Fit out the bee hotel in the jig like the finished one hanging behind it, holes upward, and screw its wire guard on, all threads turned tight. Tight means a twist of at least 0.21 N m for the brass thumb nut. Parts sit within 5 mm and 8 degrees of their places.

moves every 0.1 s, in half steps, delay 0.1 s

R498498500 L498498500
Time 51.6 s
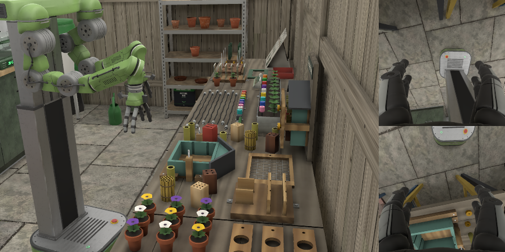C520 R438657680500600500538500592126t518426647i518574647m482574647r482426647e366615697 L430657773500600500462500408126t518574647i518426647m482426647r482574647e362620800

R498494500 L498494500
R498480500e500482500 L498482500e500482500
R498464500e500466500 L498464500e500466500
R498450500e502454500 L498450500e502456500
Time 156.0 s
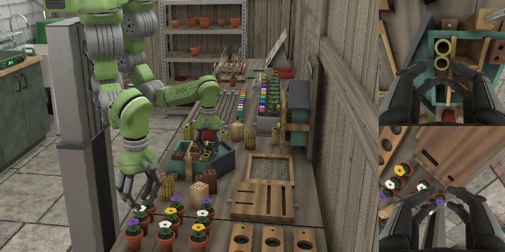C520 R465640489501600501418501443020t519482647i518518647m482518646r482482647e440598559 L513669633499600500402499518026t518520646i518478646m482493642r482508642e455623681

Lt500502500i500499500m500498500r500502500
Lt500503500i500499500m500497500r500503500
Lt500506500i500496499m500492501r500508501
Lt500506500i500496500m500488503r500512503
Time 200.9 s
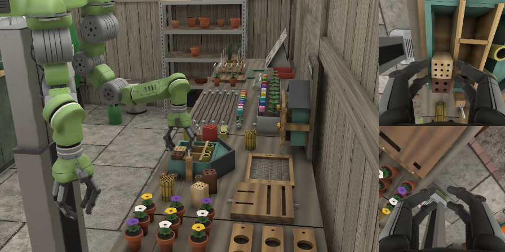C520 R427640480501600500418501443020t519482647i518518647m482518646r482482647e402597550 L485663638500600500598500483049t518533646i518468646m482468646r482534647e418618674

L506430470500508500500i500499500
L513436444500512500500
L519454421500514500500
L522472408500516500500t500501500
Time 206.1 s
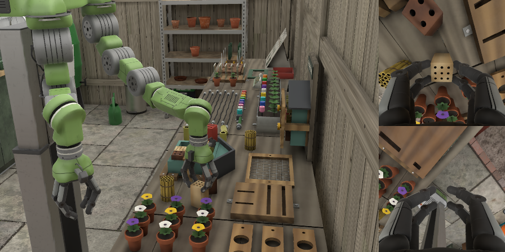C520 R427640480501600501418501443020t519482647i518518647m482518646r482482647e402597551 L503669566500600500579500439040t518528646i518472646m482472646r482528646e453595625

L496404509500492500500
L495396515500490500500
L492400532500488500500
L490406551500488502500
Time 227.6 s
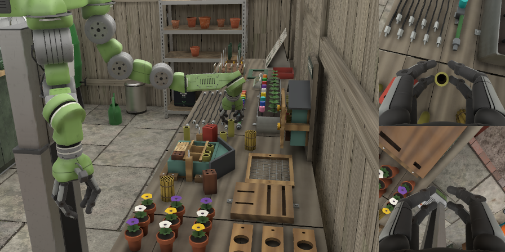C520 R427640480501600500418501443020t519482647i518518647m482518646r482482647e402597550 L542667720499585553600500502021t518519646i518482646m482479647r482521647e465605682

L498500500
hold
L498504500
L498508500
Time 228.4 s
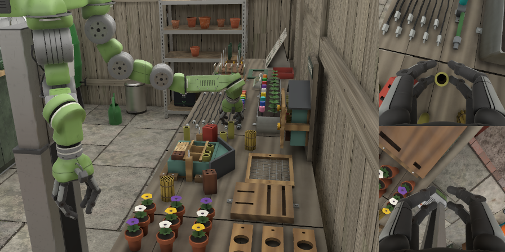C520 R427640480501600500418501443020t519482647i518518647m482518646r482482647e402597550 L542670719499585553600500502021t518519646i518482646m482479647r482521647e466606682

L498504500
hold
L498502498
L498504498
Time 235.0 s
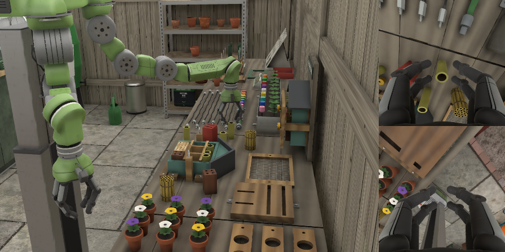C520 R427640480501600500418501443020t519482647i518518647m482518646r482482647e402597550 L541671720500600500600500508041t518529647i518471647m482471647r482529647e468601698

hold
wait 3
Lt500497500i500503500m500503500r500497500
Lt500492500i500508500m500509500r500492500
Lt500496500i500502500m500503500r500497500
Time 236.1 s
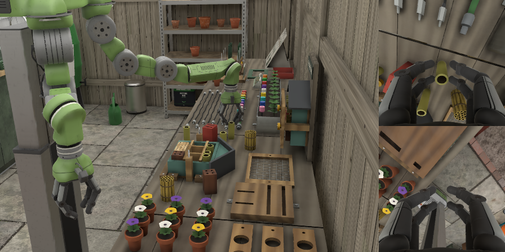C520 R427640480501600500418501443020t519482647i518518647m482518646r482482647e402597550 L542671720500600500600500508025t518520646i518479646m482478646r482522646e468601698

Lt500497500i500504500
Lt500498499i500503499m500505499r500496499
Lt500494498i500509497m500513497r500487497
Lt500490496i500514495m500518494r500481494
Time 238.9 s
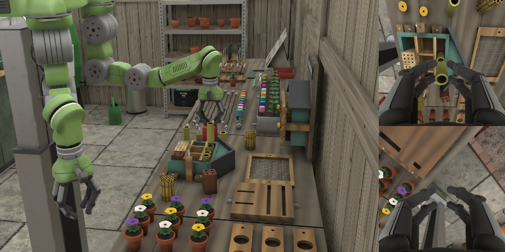C520 R427640480501600500418501443020t519482647i518518647m482518646r482482647e402597550 L514645642501600501599499483017t518517647i518483647m482480647r482520647e444603666

L494508489m500517494r500483494
hold
Lm500518493r500482494
L498498502r500482493
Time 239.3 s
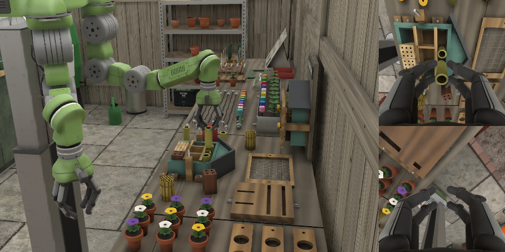C520 R427640480501600500418501443020t519482647i518518647m482518646r482482647e402597550 L514646640501600500598499483017t518517647i518483647m482480647r482520647e444604666

hold
Lm500519493r500481493
hold
L498502502m500520492r500480492
L498506502498500500500
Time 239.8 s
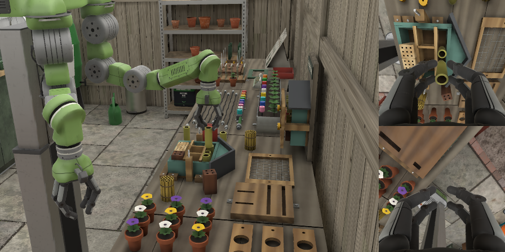C520 R427640480501600501418501443020t519482647i518518647m482518646r482482647e402597550 L514646640501600500598499483017t518517647i518483647m482480647r482520647e444604666

L498510502r500479492
L496514503m500521492
L496518503r500478492
L498520502m500522491
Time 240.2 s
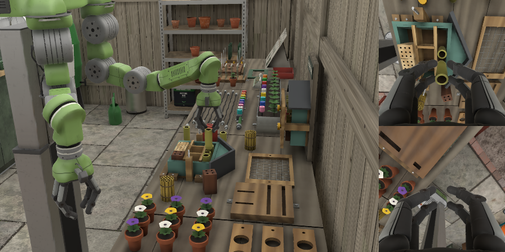C520 R427640480501600500418501443020t519482647i518518647m482518646r482482647e402597550 L514649640500600500598500483017t518517647i518483647m482480647r482520647e443606666

L498524502r500477491
L498528502m500523491
L498534502
L498540502m500523490r500476490
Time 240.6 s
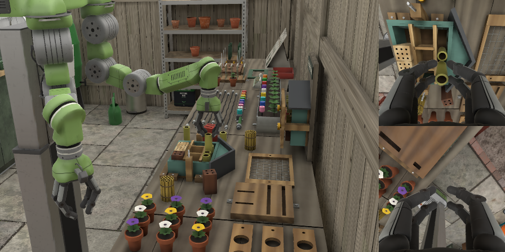C520 R427640480501600500418501443020t519482647i518518647m482518646r482482647e402597550 L514656640500600500598500483017t518517647i518483647m482481647r482520647e443609666

L498536502m500524490
L498528502r500475490e495508503
L498522502m500525490
L498522502
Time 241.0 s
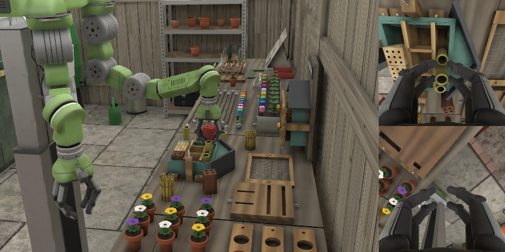C520 R427640480501600500418501443020t519482647i518518647m482518646r482482647e402597550 L514662640500600500598500483017t518517647i518483647m482481647r482520647e442612667

L498518502m500525489r500474489
L498514502m500526489
L498508502r500473489
hold
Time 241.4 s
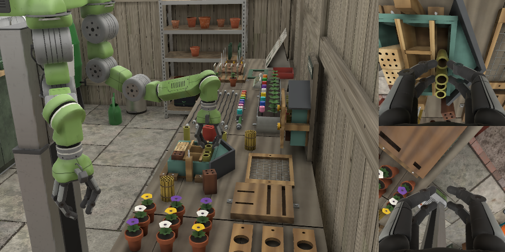C520 R427640480501600501418501443020t519482647i518518647m482518646r482482647e402597550 L514666640500600500598500483017t518517647i518483647m482481647r482519647e442613667

Lm500527488r500473488
Lr500472488
Lm500528488
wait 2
Lm500529487r500471487
L499500504
Lt500501500r500470487
Li500499499m500530486r500470486
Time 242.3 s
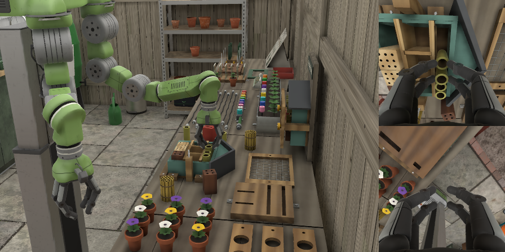C520 R427640480501600501418501443020t519482647i518518647m482518646r482482647e402597550 L514666640500600500598499483018t518517647i518483647m482481647r482519647e442613667

hold
Lt500503500i500496500m500528487r500472487
L498498502t500510500i500491501m500522489r500478489
Lt500511500m500521489r500479489
Lt500506500i500495500m500520489r500480489
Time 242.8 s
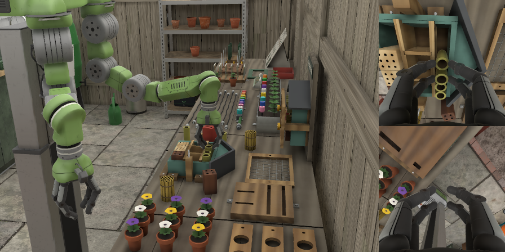C520 R427640480501600500418501443020t519482647i518518647m482518646r482482647e402597550 L514666640500600500598500483030t518524647i518478647m482480646r482519646e442613667

Lt500500499m500519490r500482490
Lt500498500m500518491r500483491
Lm500517492r500484492
Lm500515494r500484494
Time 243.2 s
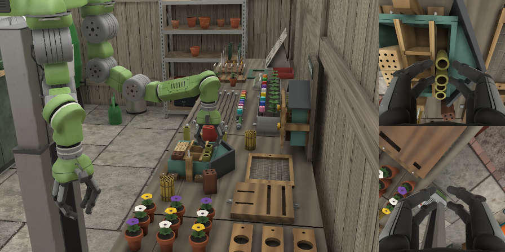C520 R427640480501600501418501443020t519482647i518518647m482518646r482482647e402597550 L514666640500600500598500483035t518526647i518475646m482481644r482520644e442613667

Lm500514495r500485495
Lm500513495r500486495
Lm500512496r500487496
Lm500511497r500488497
Lm500510497
Lm500509498r500489498
Lm500508498r500491498
Lm500508499r500492498
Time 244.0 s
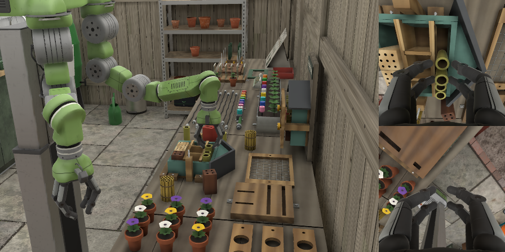C520 R427640480501600500418501443020t519482647i518518647m482518646r482482647e402597550 L514666640500600500598500483035t518526647i518475646m482479645r482520645e442613667

Lm500507499r500493498
Lm500506499r500494499
Lm500505499r500495499
Lr500496499
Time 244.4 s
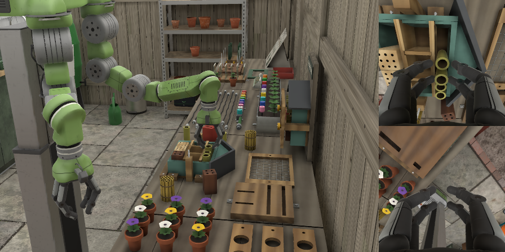C520 R427640480501600500418501443020t519482647i518518647m482518646r482482647e402597550 L514666640500600500598500483035t518526647i518475646m482479646r482520646e442613667

Lm500504499r500497499
Lm500503499r500498500
Lt500501500i500498500m500501499r500501500
Lm500500499r500502500
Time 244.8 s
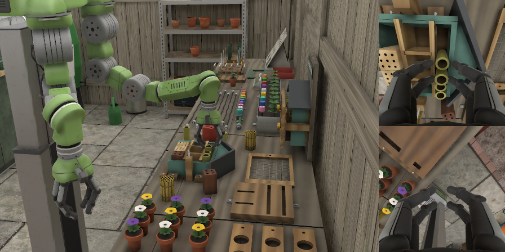C520 R427640480501600500418501443020t519482647i518518647m482518646r482482647e402597550 L514666640500600500598500483036t518526647i518474646m482479646r482521646e442613667

Li500499500m500498500r500502500
Lm500497500r500502500
Lm500496501r500503500
Lm500496501r500504500
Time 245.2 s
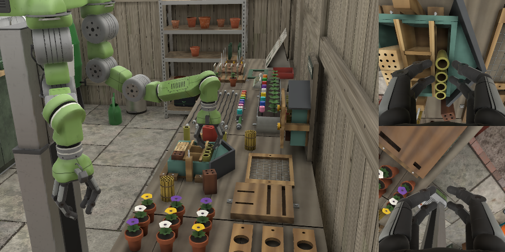C520 R427640480501600500418501443020t519482647i518518647m482518646r482482647e402597550 L514666640500600500598500483038t518527647i518473647m482477646r482523646e442613667

hold
hold
Lm500499500
L498492502
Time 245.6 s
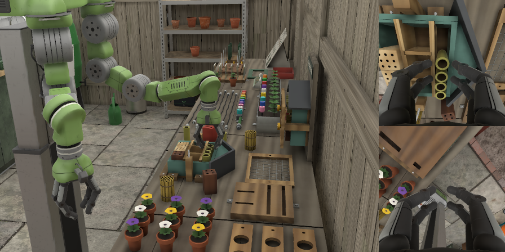C520 R427640480501600501418501443020t519482647i518518647m482518646r482482647e402597550 L514666640500600500598500483038t518527647i518473647m482474646r482527646e442613667

L498480502
L504476518
L513480544
L522488571
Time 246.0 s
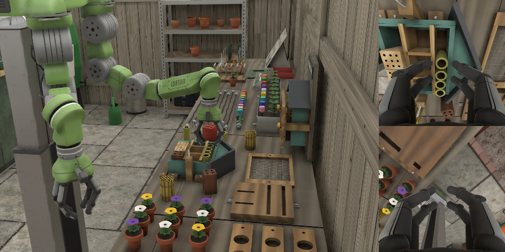C520 R427640480501600501418501443020t519482647i518518647m482518646r482482647e402597550 L515662644501600499598499483038t518527647i518473647m482473646r482527646e442612668

L528494588
L531498596
L532498598
L532500598
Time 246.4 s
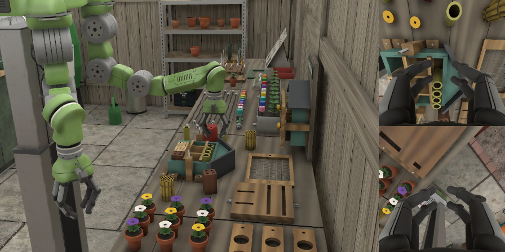C520 R427640480501600500418501443020t519482647i518518647m482518646r482482647e402597550 L522661664500600499598500483038t518527647i518473647m482473646r482527646e446610674

L531500596
L531500592
L527502586502500500500
L522502571
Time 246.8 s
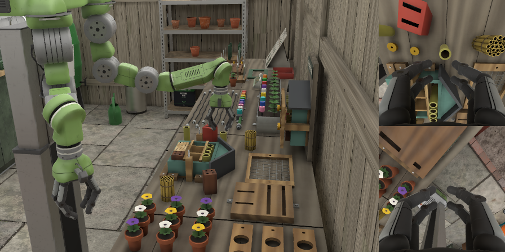C520 R427640480501600500418501443020t519482647i518518647m482518646r482482647e402597550 L530662685500600499598500482038t518527647i518473647m482473646r482527646e452608681

L514504548
L505504527
hold
hold
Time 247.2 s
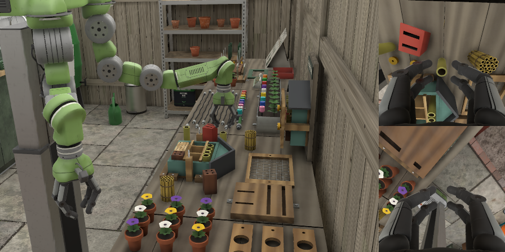C520 R427640480501600500418501443020t519482647i518518647m482518646r482482647e402597550 L531663690500600500598500482038t518527647i518473647m482473646r482527646e455607684

hold
hold
hold
L500498500
hold
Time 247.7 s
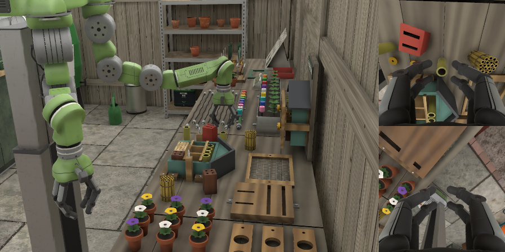C520 R427640480501600500418501443020t519482647i518518647m482518646r482482647e402597550 L531663690500600500598500483038t518527647i518473647m482473646r482527646e455607683

hold
hold
L498508500t500502500i500498500m500498500r500502500
L498516500
L498528500t500502500
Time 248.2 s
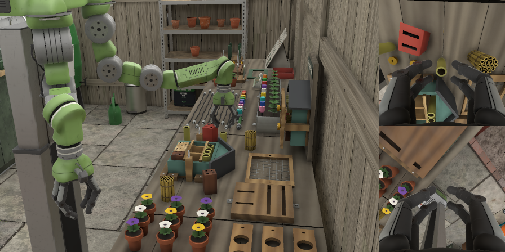C520 R427640480501600500418501443020t519482647i518518647m482518646r482482647e402597550 L531664690500600500598500483040t518528647i518472647m482472647r482528646e455608683

L498534500
L498530500
L498520500
L498510502
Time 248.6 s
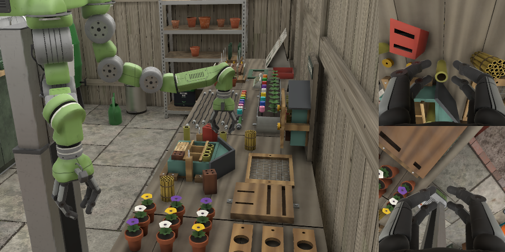C520 R427640480501600500418501443020t519482647i518518647m482518646r482482647e402597550 L531671690500600500598500483042t518529647i518471647m482471647r482529646e454610683

hold
hold
L496500501
Lt500497500i500503500m500503500r500498500
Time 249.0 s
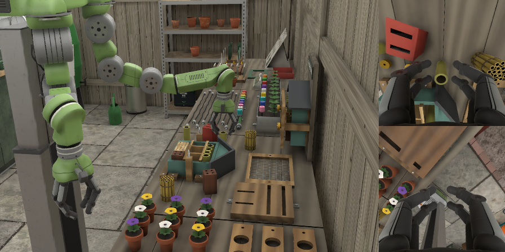C520 R427640480501600500418501443020t519482647i518518647m482518646r482482647e402597550 L531671690500600500598500483042t518529647i518471647m482471647r482529646e454610683

Lt500491500i500508500m500508500r500492500
Lt500489500i500511500m500511500r500489500
Lt500497499i500504499m500504499r500497499
Lt500494498i500510497m500509497r500491498
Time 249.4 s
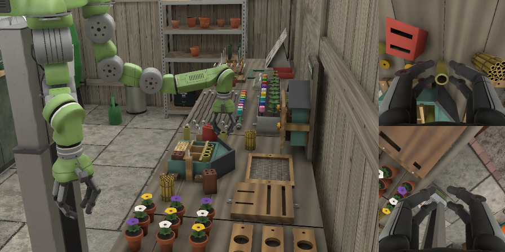C520 R427640480501600500418501443020t519482647i518518647m482518646r482482647e402597550 L531671690500600500598500483024t518520646i518480646m482479647r482522646e454610683

Lt500491497i500513495m500515495r500486495
Lt500490497i500514495m500516495r500484495
Li500509497
Li500504499
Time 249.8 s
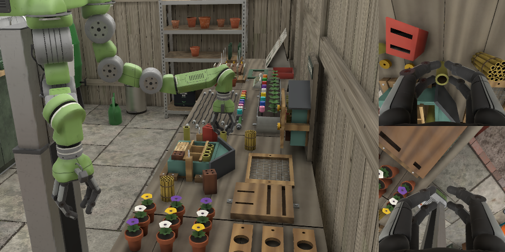C520 R427640480501600500418501443020t519482647i518518647m482518646r482482647e402597550 L531671690500600500598500483000t518510643i518494641m482481646r482521646e454610683

Li500501500
L498496502
L498486502
L498472500
L498446498
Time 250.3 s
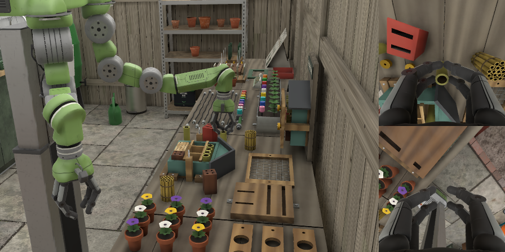C520 R427640480501600500418501443020t519482647i518518647m482518646r482482647e402597550 L531669690500600500598500483000t518510643i518494641m482481646r482521646e454609683

L495424495
L489410484
L484410469
L475422448
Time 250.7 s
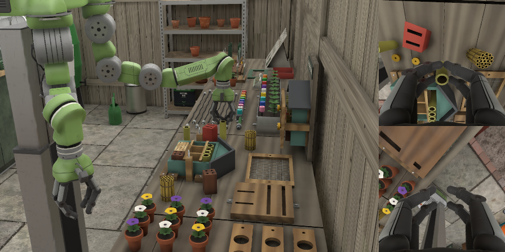C520 R427640480501600500418501443020t519482647i518518647m482518646r482482647e402597550 L530653687501600500598499483000t518510643i518494641m482481646r482521646e453603682

L467442429
L461468418
L460488412
L460502414
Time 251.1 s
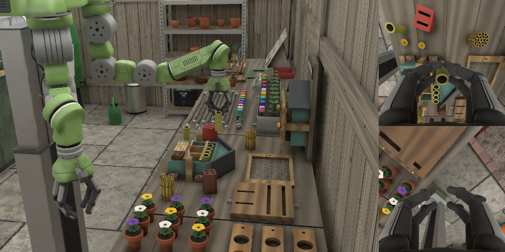C520 R427640480501600500418501443020t519482647i518518647m482518646r482482647e402597550 L522643669501600500598499483000t518510643i518494641m482481646r482521646e448601676

L464508424
L473512448
L484514473
L494510489
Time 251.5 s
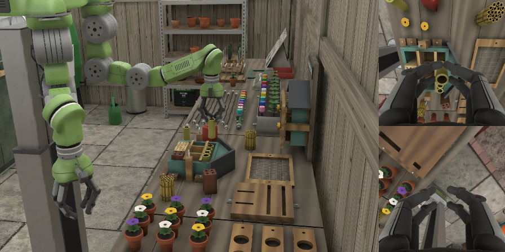C520 R427640480501600501418501443020t519482647i518518647m482518646r482482647e402597550 L517645657501600500598499483000t518510643i518494641m482481646r482521646e444604672

hold
hold
hold
hold
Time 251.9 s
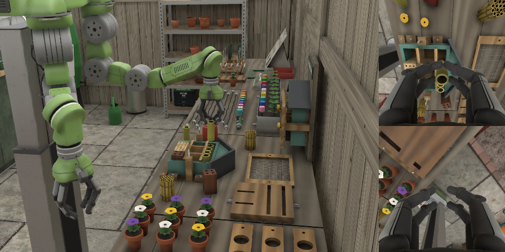C520 R427640480501600500418501443020t519482647i518518647m482518646r482482647e402597550 L517646656500600500598500482000t518510643i518494641m482481646r482521646e444604672

hold
L497498505
hold
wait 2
L498504502498500500500
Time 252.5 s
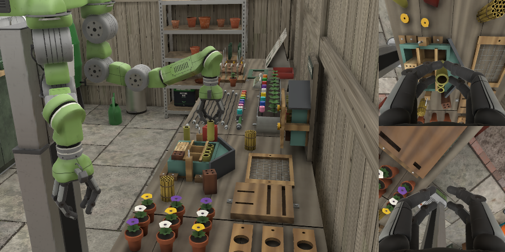C520 R427640480501600500418501443020t519482647i518518647m482518646r482482647e402597550 L517646656500600500598500483000t518510643i518494641m482481646r482521646e444604672

L497510505496500499500
L497514505e496506503
L498516502e498506500
L498518500e500508500
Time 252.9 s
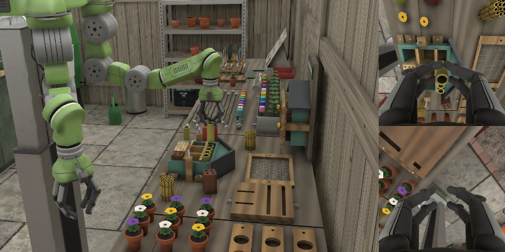C520 R427640480501600500418501443020t519482647i518518647m482518646r482482647e402597550 L516649656501600498598499483000t518510643i518494641m482481646r482521646e443605672

L498522502e498510500
L498526502
L498530502
L498536500
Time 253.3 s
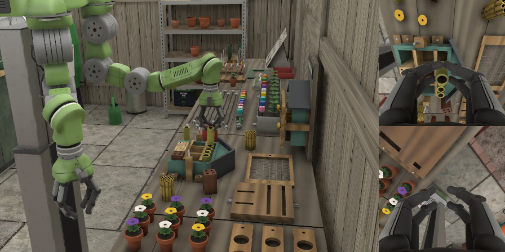C520 R427640480501600500418501443020t519482647i518518647m482518646r482482647e402597550 L517655656500600498598499483000t518510643i518494641m482481646r482521646e442608672

L498542500
L498544498
L498542498
L498536500
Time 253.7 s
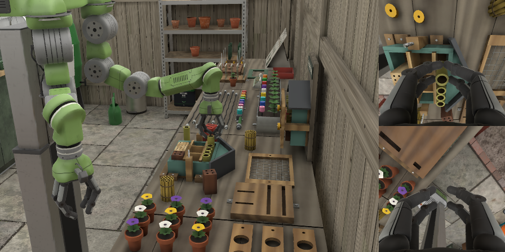C520 R427640480501600500418501443020t519482647i518518647m482518646r482482647e402597550 L516664656500600498598499482000t518510643i518494641m482481646r482521646e441613672

L498526500
L498516500
L498510502
hold
